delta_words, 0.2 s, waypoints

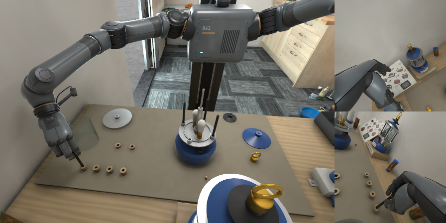R -312 447 317, 7 99 -11, 55 -13 -83, 10, tips 17 33 123, 25 59 124, 6 60 124, -13 40 67. L 323 62 316, 0 100 1, 8 -1 100, 96, tips 17 13 122, 29 -106 123, 6 -107 125, -18 -107 121. Base. Camera 562, -1 66 75, 100 2 0

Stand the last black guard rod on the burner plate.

R right 0 close 6t500503500i500496500m500495500r500500500 L right 0 B500500500
